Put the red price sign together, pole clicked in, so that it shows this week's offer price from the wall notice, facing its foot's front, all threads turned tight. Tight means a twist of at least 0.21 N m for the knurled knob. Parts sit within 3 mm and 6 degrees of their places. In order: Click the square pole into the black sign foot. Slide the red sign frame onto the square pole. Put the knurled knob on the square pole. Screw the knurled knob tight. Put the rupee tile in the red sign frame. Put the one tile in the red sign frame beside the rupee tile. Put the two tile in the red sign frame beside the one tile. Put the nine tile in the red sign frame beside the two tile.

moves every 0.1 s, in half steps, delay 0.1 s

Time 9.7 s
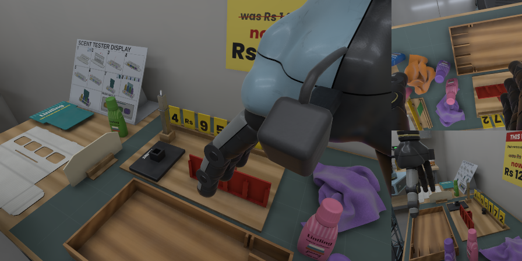C534 R524544285501600500427501568152t500408676i530590678m500590678r470590678e423417285

hold
Ri500503499r500503499
Ri500513494r500513494
Ri500520490r500520490
Ri500528483r500528483
Ri500521485r500521485
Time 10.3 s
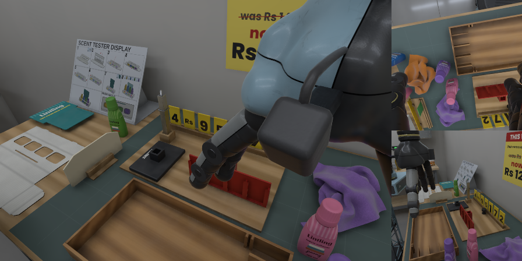C534 R524544285501600500427501568152t500408676i530606671m500590678r470606671e423417285

Ri500511491r500511491
Ri500505496r500505496
hold
Ri500507494r500507494
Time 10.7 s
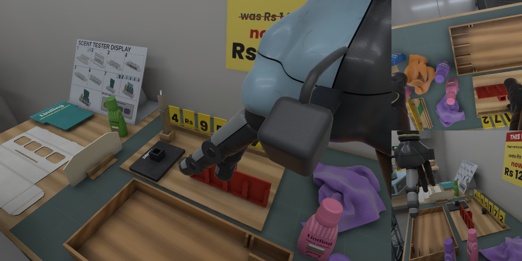C534 R524544285501600500427501568152t500407676i530619662m500590678r470619662e423417285

R495500510500504500500t500504500m500497500
R488502526500508500500t500507500m500493500
R481506548500514500500t500510500m500490500
R474508568500518500500t500510499m500490499
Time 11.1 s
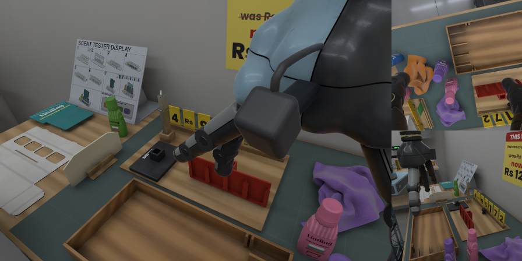C534 R522544289501600500430501571148t500413676i530624657m500584679r470624657e422417286

R466510583500524500500t500510499m500490499
R461510592500528500500t500508500m500490500
R459512599500530500500t500507500m500490500
R458512602501530502500t500506500m500489500
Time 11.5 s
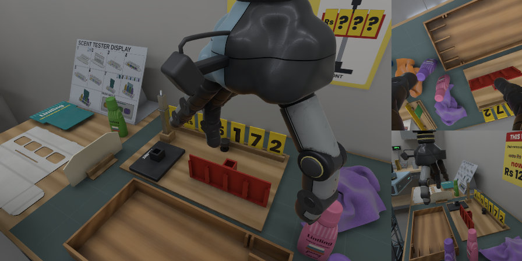C534 R515547307501600499445501583124t500424676i530625657m500571678r470625657e419415293

R458512602501528502500t500507500m500489500
R457512600501528502500t500507500m500489500
R457512600501530502500t500508500m500489500
R460510601500530500500t500508500m500489500
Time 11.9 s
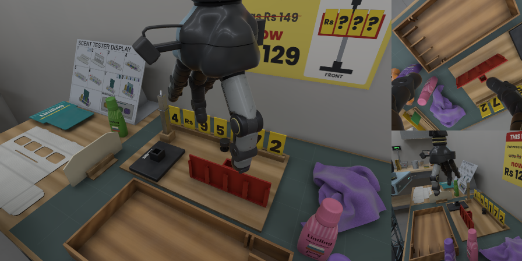C534 R506550329501600499464501593103t500431676i530625657m500558678r470625657e416414301

R458512602500530500500t500509499m500488500
R458512602501528502500t500509499m500488500
R459512599501528502500t500509500m500488500
R459512599501530502500t500509500m500489500
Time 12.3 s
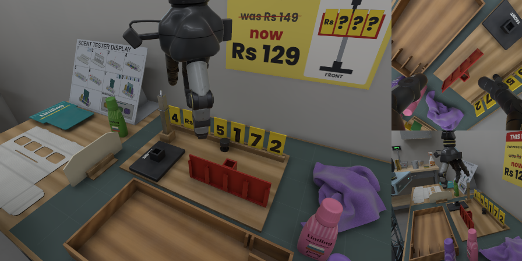C534 R498552350500600499486501599080t500441676i530625657m500544678r470625657e415413308

R457512600502530499500t500509500m500495500
R458512602502530499500t500510500m500496500
R458512602501530502500t500511500
R460512601501528502500t500512500
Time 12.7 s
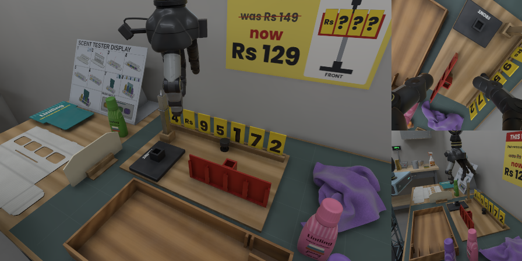C534 R489555372500600499509501600062t500451676i530625657m500536678r470625657e416414316

R460512601502528499500t500501500m500498500e514512538
R457512600502530499500t500505499i500498502m500489498r500498502
R459512599503530500500t500502500i500500499m500499500r500500499
R458512602501530502500t500505500m500502500
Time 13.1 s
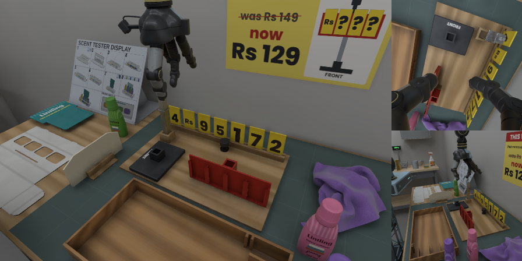C534 R480557393500600499531501595049t500458676i530624658m500530677r470624658e419417325

R464510589500526500500t500504500i500501499m500505501r500501499
R469510571502520499500i500505496r500505496
R478506551503516500500t500502500i500505496r500505496
R484504537503512500500i500503497r500503497
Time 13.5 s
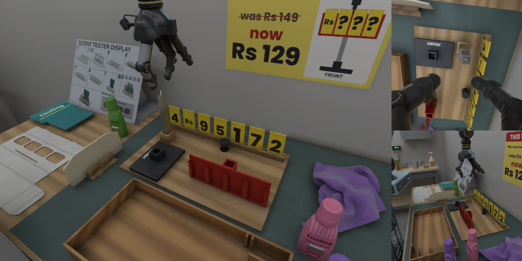C534 R473560411500600499547501588049t500462676i530623658m500534678r470623658e420420335

R491502523
R495500510500502500500i500501499r500501499
Ri500503497r500503497
R502500499
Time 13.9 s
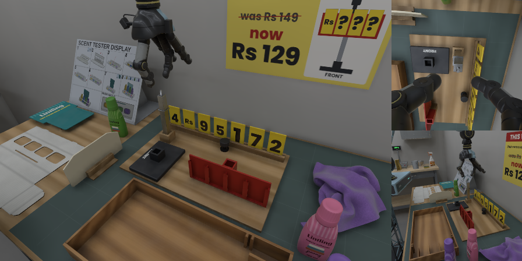C534 R471560415500600500551500586048t500463676i530623659m500534678r470623659e421421338

Ri500502498m500499500r500502498
R500512500502500499500t500503500m500496500
R500532503503500497500t500504500
R500552503503500497500t500504500
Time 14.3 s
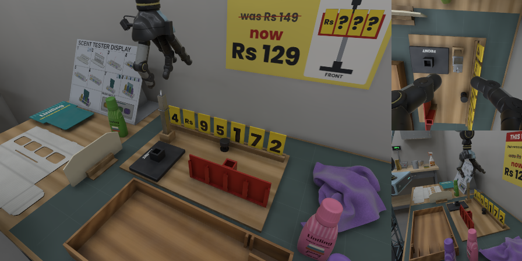C534 R471562415500600500551500586045t500464676i530622659m500532678r470622659e421421339

R500564503503500497500t500502500m500496499
R500562500505500496500t500507499i500499500m500488497r500499500
R499550498t500500501i500503497m500499500r500503497
R499536498503500497500t500505499i500502498m500495499r500502498
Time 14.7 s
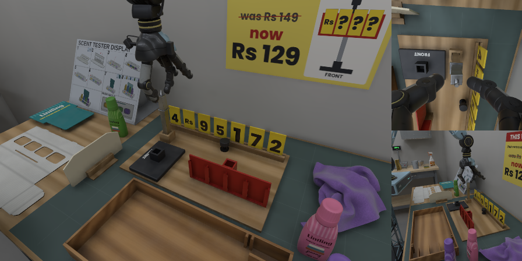C534 R471575416502600503551497586032t500469675i530619662m500524676r470619662e425425343

R500528500t500499501i500503497m500506502r500503497
R500518500502500499500i500503497r500503497
R500508500i500503497r500503497
Rt500499500i500507494m500502500r500503497
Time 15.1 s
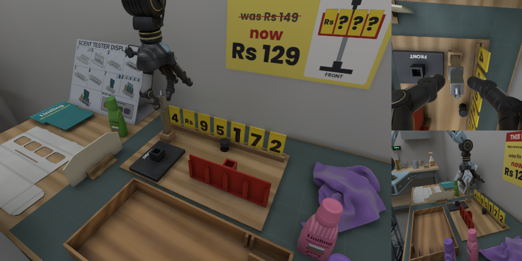C534 R471580416503600504551495586036t500469676i530618663m500528678r470618663e427427346

Rr500503497
Rt500501500m500499500r500508493
Rt500505500m500496500
Rm500495500
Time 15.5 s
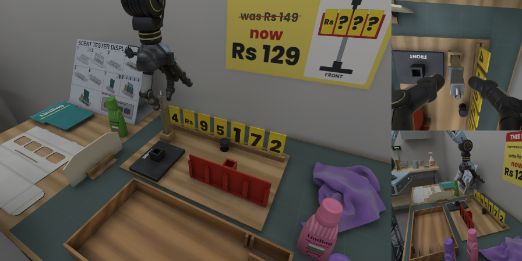C534 R471580416503600504551495586037t500469676i530624658m500529678r470618663e427427346

Rt500505500m500495500
Rt500505500m500495500
Rt500505500m500495500
Rt500505500m500495500
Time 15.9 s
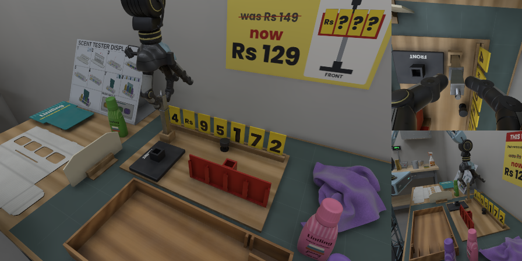C534 R471580416503600504551495586025t500475676i530624657m500523678r470622660e427427346

Rt500505500m500495500
Rt500505500m500495500
Rt500501500m500499500
Rt500508497i500498502m500487495r500501499
Rt500515493i500495505m500475488r500497502
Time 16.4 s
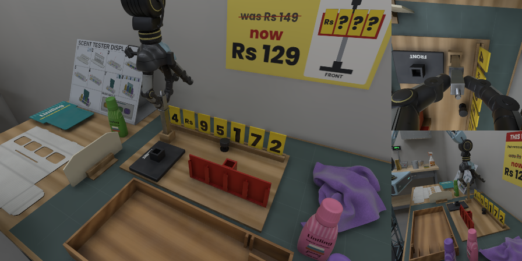C534 R471580416503600504551495586017t500479676i530624657m500519679r470622660e427427346

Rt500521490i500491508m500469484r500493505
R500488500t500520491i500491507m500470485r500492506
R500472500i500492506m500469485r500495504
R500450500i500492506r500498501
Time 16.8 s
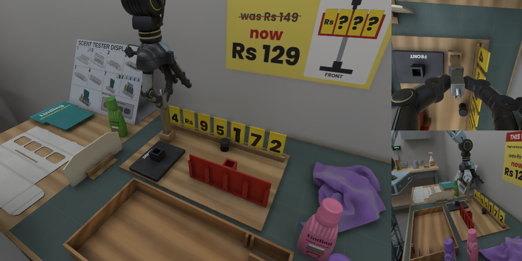C534 R471578416503600504551495586013t500481675i530615665m500517677r470610669e427427345

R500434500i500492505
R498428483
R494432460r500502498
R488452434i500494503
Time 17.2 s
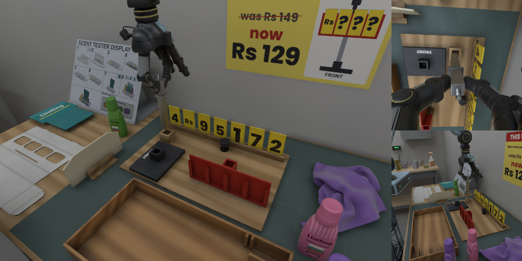C534 R471565414504600504551495586013t500481675i530606671m500517678r470604673e421422339

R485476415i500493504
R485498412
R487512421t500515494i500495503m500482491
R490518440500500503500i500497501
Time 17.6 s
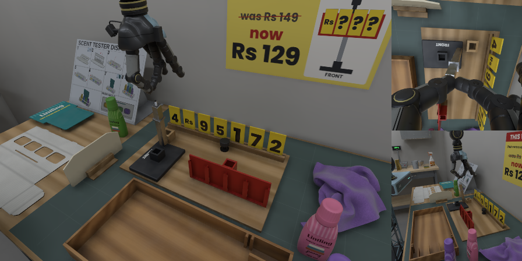C534 R468561397504600504551494586000t500487673i530600674m500505673r470602674e412415328

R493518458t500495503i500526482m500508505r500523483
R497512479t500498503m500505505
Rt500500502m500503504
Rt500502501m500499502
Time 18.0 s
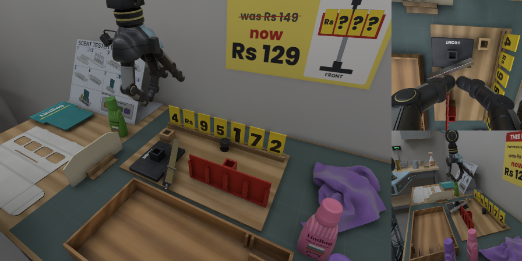C534 R467564389503600505551495586001t500485675i530621660m500510677r470620661e410414324

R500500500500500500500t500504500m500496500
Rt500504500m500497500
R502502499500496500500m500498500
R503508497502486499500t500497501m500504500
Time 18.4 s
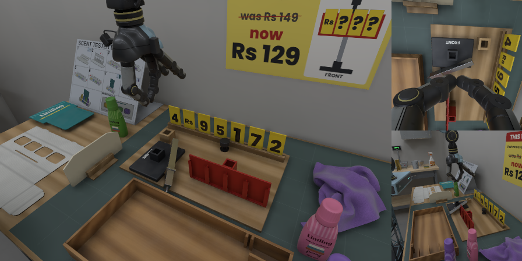C534 R467564389503600505551495586000t500488676i530625657m500509679r470624657e410414324

R505516496503474495500t500488500m500512499
R508524493506462492500t500486499m500516499
R508530491508452491500t500487500
R514536488509442492500t500492500
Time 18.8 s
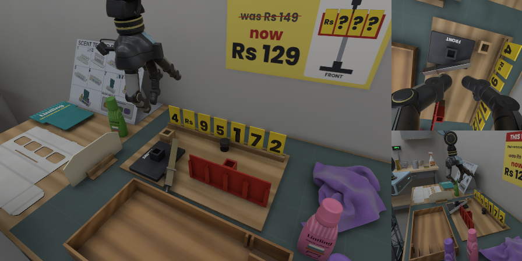C534 R468568388505600508530490595019t500478676i530625657m500521678r470625657e412414324

R515538487512436492500
R515536490512440492500
R512534490513444494500
R511532491513446497500
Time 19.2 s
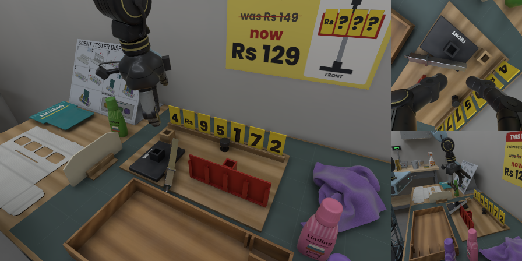C534 R471576386505598518485483597030t500473676i530625657m500525678r470625657e421417319

R515532490511450498500e560524462
R513530491511450498500e558526469
R510532494513448500500e562532465
R515532490514448501500e573540453
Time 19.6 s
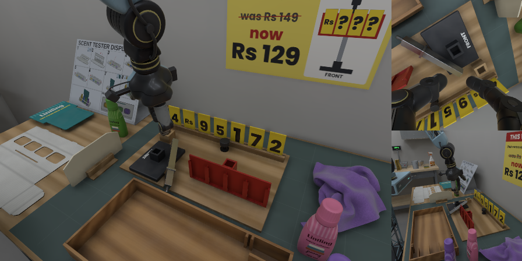C534 R473583385498596527450476583030t500472676i530625657m500526678r470625657e434422311

R516536488514444501500e587554438
R515540490514438504500e599570428
R518542490515434505500e600584429
R521540490514434507500e595588439
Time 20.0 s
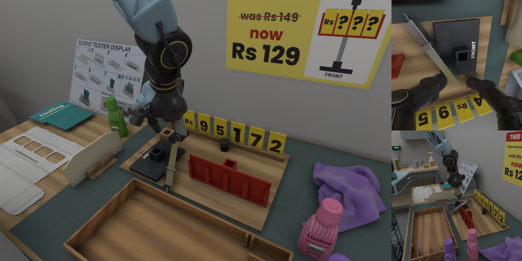C534 R476591382483593532420468551030t500472676i530625657m500526678r470625657e451433300

R516536491512442508500
R513532494509452508500
R510526497505462506500
R506518498504472505500e535548486
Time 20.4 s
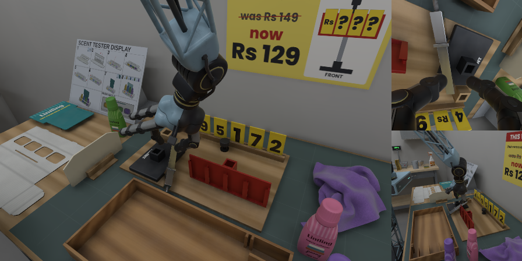C534 R479598381466590529409461512030t500472676i530625657m500526678r470625657e469450289

R503510500503484503500e524534488
R503504497501494502500
hold
hold
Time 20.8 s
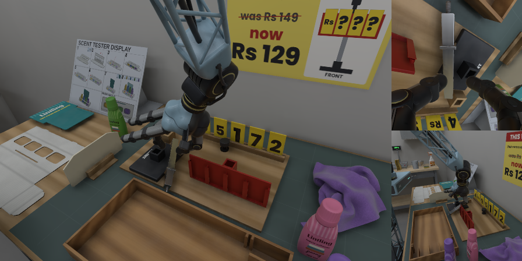C534 R480600380461588526409459502030t500472676i530625657m500526678r470625657e474458286

R498510501499500498500
R497524500
R497536500500498497500
R497540497502498496500
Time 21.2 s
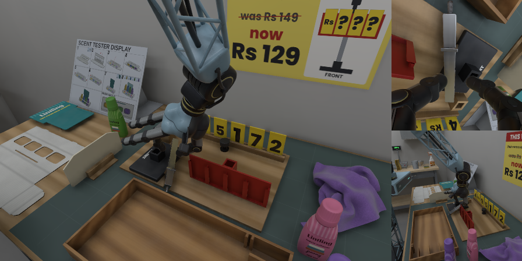C534 R479603380462589525408460502030t500472676i530625657m500526678r470625657e475459287

R497536497502500496500
R497528497
R499522496500500497500
R500516497
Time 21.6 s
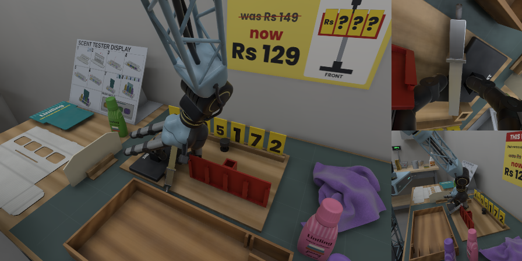C534 R479610380463589526408462501030t500472676i530625657m500526678r470625657e478463288

R500508500
hold
hold
Rt500504500m500497500
Rt500505500m500495500
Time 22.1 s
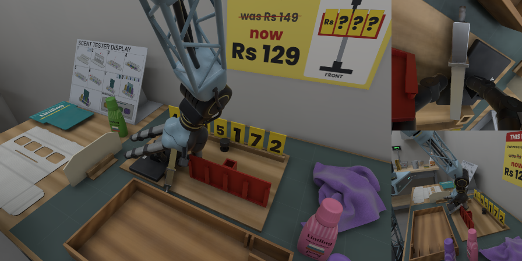C534 R479612379464590526407463501029t500473676i530625657m500526678r470625657e479464289

Rt500505500
R499496498t500505500m500495500
R499480498t500505500m500495500
R500464500499500498500t500505500m500495500
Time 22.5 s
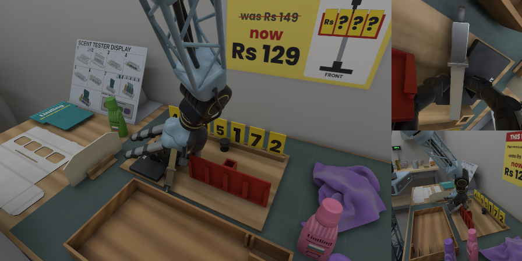C534 R479611379464590526407463501019t500478676i530625657m500520678r470625657e479463289

R500446500499502498500t500504499m500495498
R498440501494506500500t500511496i500497503m500483493r500497503
R498452501486514499500t500518492i500493506m500472487r500493506
R498472504477522498500t500521490i500491508m500469485r500491508
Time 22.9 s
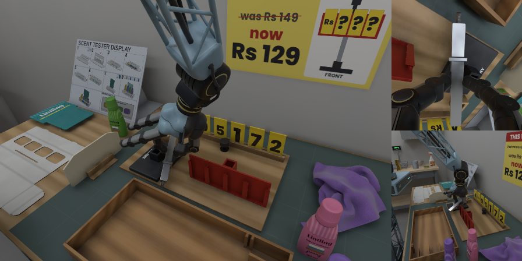C534 R479601379466591524407464505015t500480676i530623658m500518678r470623658e473456288

R497482505474526501500t500521490i500492506m500469485r500492506
R495484504473528502500i500492506r500492506
R497484503471528504500i500493505r500494505
R495484507471528504500
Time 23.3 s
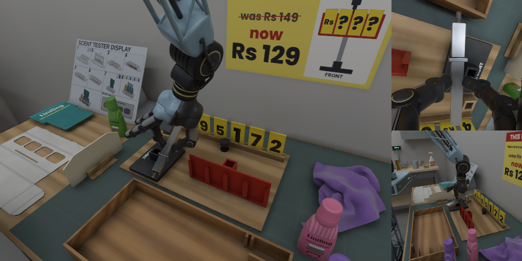C534 R478597380469594514411466530013t500481675i530610669m500518678r470610669e466446300

R495486507473526505500
R495486504474526507500i500501499r500498501
R495486504474528509500r500496502
R495486507475528511500r500495503
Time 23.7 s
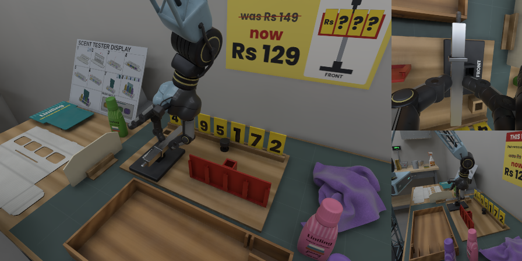C534 R477594381466594502421470553013t500481675i530605672m500518678r470608670e462442312

R495486507476526512500r500495503
R495488507475526514500t500520491r500495503
R494488505476528515500
R495488507477528517500
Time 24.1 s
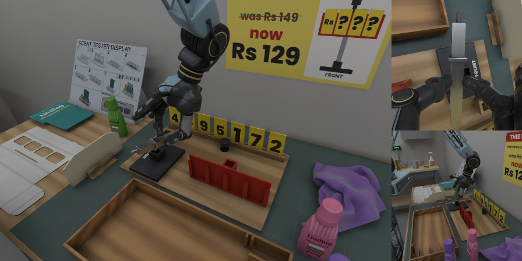C534 R476591382457590493437475573013t500481675i530603674m500518678r470602674e462444320

R494486505479528518500
R495488504480526520500
R495490504483526520500
R495490504484528522500
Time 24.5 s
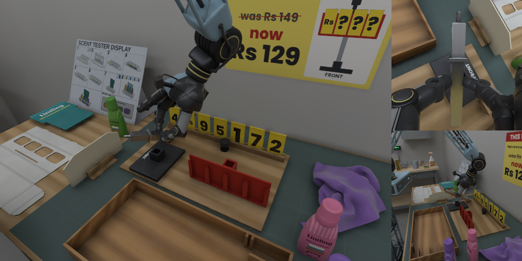C534 R475588383444582491456480588013t500481675i530603674m500518678r470600674e465448324

R493490504484528522500
R494488505486528523500
R494490505487528525500
R494490502488528526500
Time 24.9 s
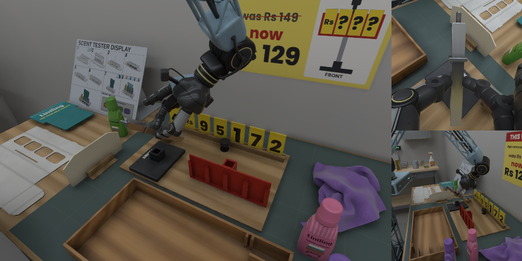C534 R473586384430571496479485597013t500481675i530603674m500518678r470600674e469453325

R494492502491528526500
R493490504491528526500
R491492502494528526500
R491492502495528528500
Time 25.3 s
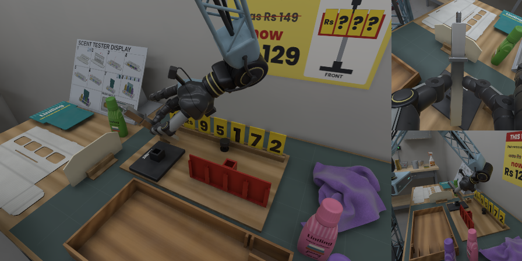C534 R471583385418557507501490600013t500481675i530603674m500518678r470600674e474459322

R491492502498528528500
R493494504499528527500
R490494503499528527500
R487498503501528528500
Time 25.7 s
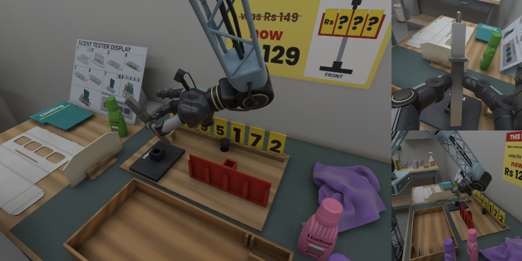C534 R469582386412541523523495597013t500481675i530603674m500518678r470600674e479465316

R490504503502528527500
R491508502505526524500
R494510500504522520500
R499510498505516515500
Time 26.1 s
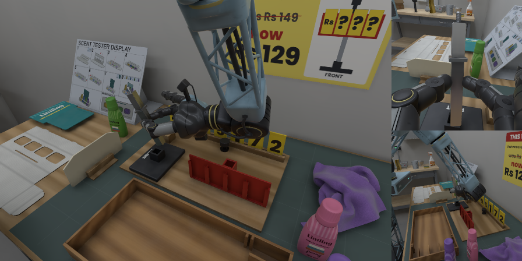C534 R467582387412523541542499591013t500481675i530603674m500518678r470600674e484472308

R500512500
R499516498
hold
hold
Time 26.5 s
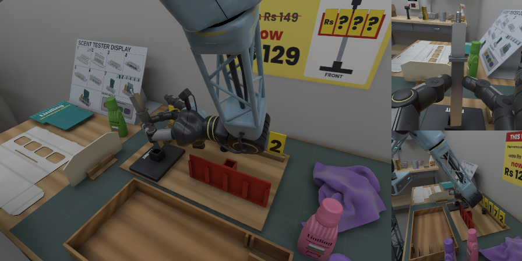C534 R467585387413519546546499589013t500481675i530603674m500518678r470600674e487476305

R500500500
hold
R498500501498502501500t500519492m500471486
R496500501501506502500t500516493m500474488
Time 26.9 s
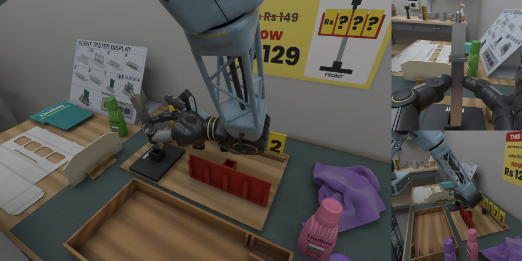C534 R467585387413519546547499589013t500481675i530603674m500518678r470600674e487477305

R493504501501512502500t500515494m500477490
R490506501501516502500t500513495m500478491
R490508501501518502500m500480492
R489506502500518500500t500512495m500481492
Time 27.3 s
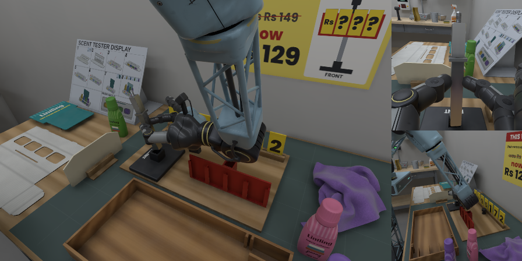C534 R465586388417517554554499584014t500481676i530603674m500518678r470600674e487477302

R493504501500514500500t500512496m500481493
R496502501502508499500t500511496m500482493
hold
hold
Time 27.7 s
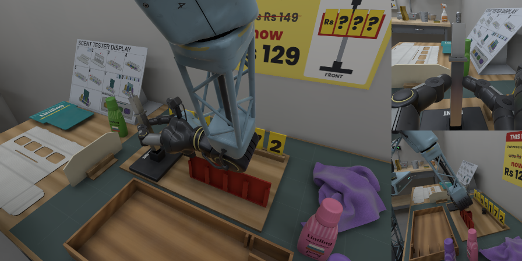C534 R464588388422517561561499579014t500480676i530603674m500518678r470600674e486476298

Rm500483493
hold
R502502499501498502500
R502508499
R500510500
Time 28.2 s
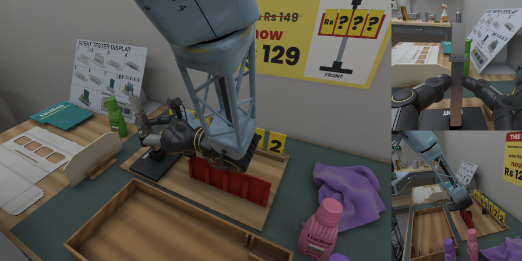C534 R464588388422516560561499579014t500480676i530603674m500518678r470600674e487476297

R500510500
R500508500
R500508500
R502504499
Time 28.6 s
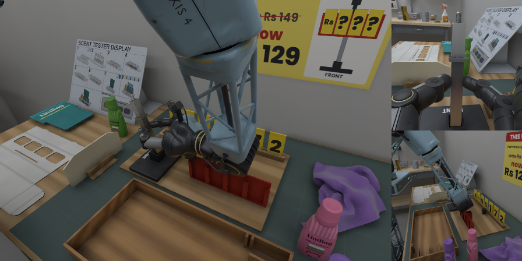C534 R465590388422516560561499580014t500480676i530603674m500518678r470600674e488479298

R505502496499500498500
R509500495
R510500494499500498500
R510500494497500497500
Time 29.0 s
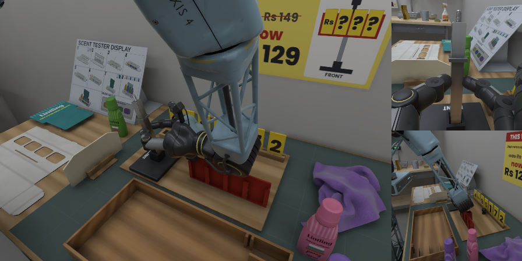C534 R466590387422517560561499580014t500480676i530603674m500518678r470600674e488479298

R509500495
R506500498497500497500
hold
hold
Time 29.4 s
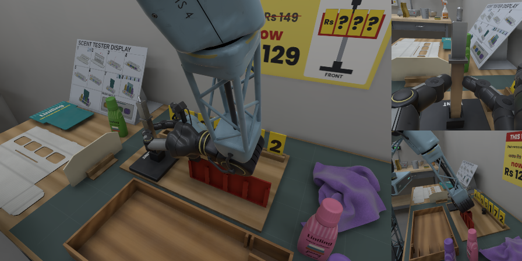C534 R467591387422519559560499580014t500480676i530603674m500518678r470600674e487478298

hold
R503500497499500496500t500516494i500506496m500475489r500501499
R506500495497500490500t500520491m500469485
R508498493494500487500t500521491m500468484r500500499
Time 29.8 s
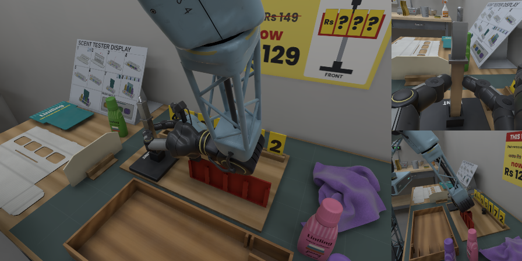C534 R468591386422521559560498580014t500481676i530603673m500518678r470600674e487477298

R509498495491500484500r500498501
R509500495490500482500i500504497r500496502
R507500496489500478500r500495502
R503502497489500478500
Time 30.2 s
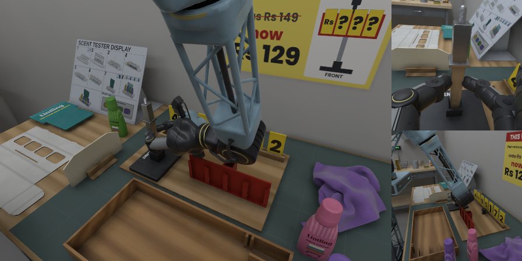C534 R469591385425533558560496580013t500481676i530603673m500518678r470598675e483470299

R500502500486500478500
R500504500486500478500
R500504500487500479500
R500504500490500482500
